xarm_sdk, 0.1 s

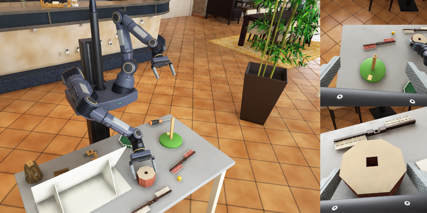R 725 -59 40, 82 -17 -54, -21 -98 0, 110. L 395 280 422, 77 -5 -64, -7 -100 0, 110. Base. Camera 1480 -535 1018, -69 50 -52, 56 83 5
right.set_servo_cartesian([725.3, -59.3, 40.1, 180.0, -57.2, -12.0])
right.set_gripper_position(850)
left.set_servo_cartesian([394.8, 279.6, 421.7, -179.8, -50.3, -3.9])
left.set_gripper_position(850)
base.move(0.0, 0.0, 0.0)

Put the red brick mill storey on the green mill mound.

right.set_servo_cartesian([738.9, -62.3, 30.4, 180.2, -57.2, -12.0])
